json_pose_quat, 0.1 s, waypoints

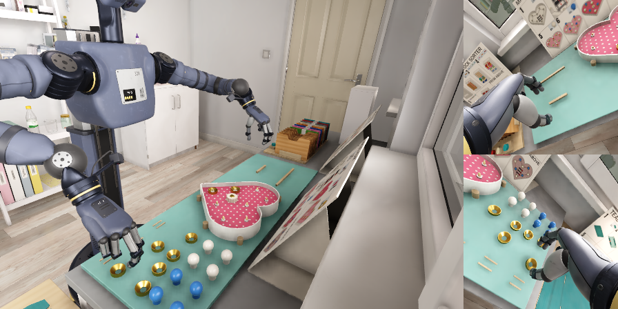R 438 -409 67, 0 0 -100, 100 -6 0, 55, tips 15 12 125, 24 82 126, 6 81 126, -10 40 66, -21 39 59. L 518 253 142, 0 0 -100, -99 15 0, 56, tips 15 -11 124, 24 -82 126, 6 -82 125, -10 -40 66, -22 -39 59. Base. Camera 804 -716 489, -35 85 -39, 92 40 6
{"right": {"position": [0.438, -0.409, 0.067], "rotation": [0.002, 0.727, 0.687, 0.000], "gripper": 0.055, "thumb": [0.015, 0.012, 0.125], "index": [0.024, 0.082, 0.126], "middle": [0.006, 0.081, 0.126], "ring": [-0.010, 0.040, 0.066], "little": [-0.021, 0.039, 0.059]}, "left": {"position": [0.518, 0.253, 0.142], "rotation": [0.001, -0.653, 0.757, 0.002], "gripper": 0.056, "thumb": [0.015, -0.011, 0.124], "index": [0.024, -0.082, 0.126], "middle": [0.006, -0.082, 0.125], "ring": [-0.010, -0.040, 0.066], "little": [-0.022, -0.039, 0.059]}, "base": [0.000, 0.000, 0.000]}

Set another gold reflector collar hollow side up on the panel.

{"right": {"position": [0.431, -0.415, 0.067], "rotation": [0.000, 0.732, 0.681, -0.004], "thumb": [0.015, 0.012, 0.124], "ring": [-0.010, 0.040, 0.065]}, "left": {"position": [0.521, 0.246, 0.143], "rotation": [0.001, -0.647, 0.763, 0.002], "ring": [-0.010, -0.041, 0.066], "little": [-0.021, -0.039, 0.059]}, "base": [0.000, 0.000, 0.002]}
